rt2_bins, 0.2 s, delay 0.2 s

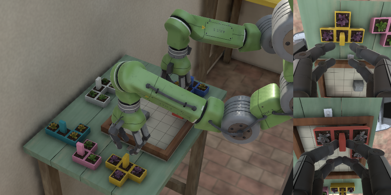R 387 -29 119, 0 3 -100, -98 21 0, 6, tips 18 -10 146, 18 12 146, -18 5 145, -18 -5 145. L 449 233 104, 0 0 -100, 98 -21 0, 25, tips 18 21 147, 18 -21 147, -18 -21 147, -18 21 147. Base. Camera 162 1021 1005, 22 -73 -65, -95 -31 3

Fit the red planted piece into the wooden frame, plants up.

0 128 128 126 130 128 128 255 128 128 128 128 128 128 128 128 128 128 128 128 128 128 128 128 128 128 203 128 128 128 128 128 128 128 128 128 128 128 128 128 128 128
